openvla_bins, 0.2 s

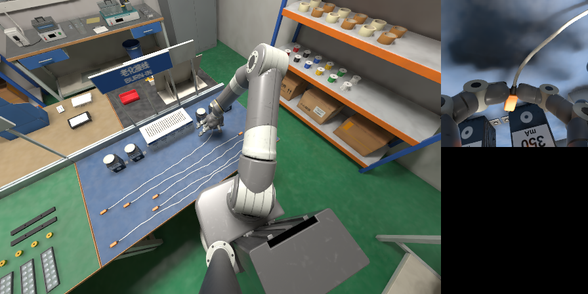R -62 -133 1067, -21 35 91, -93 21 -30, 7, tips 0 -18 158, 30 96 176, 0 12 161, -30 98 175. Base. Camera 1698, 0 -50 -86

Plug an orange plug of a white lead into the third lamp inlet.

123 124 132 127 109 106 0 128 128 128 128 128 128 128 128 128 128 127 128 128 128 128
